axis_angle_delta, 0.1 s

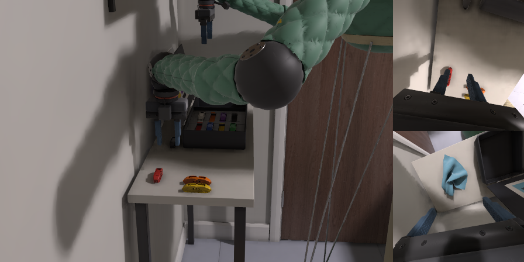R 644 -450 255, 0 0 -100, 0 100 0, 110. L 620 262 91, 0 -1 -100, -99 -10 0, 40. Base. Camera 274 1470 593, 20 -91 -35, -98 -21 -2

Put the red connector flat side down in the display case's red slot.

right position: 0.0 0.1 0.0; rotation: -0.77 -0.63 -0.11 0.1
left position: 1.2 4.2 -0.2; rotation: 0.70 -0.52 0.49 0.1
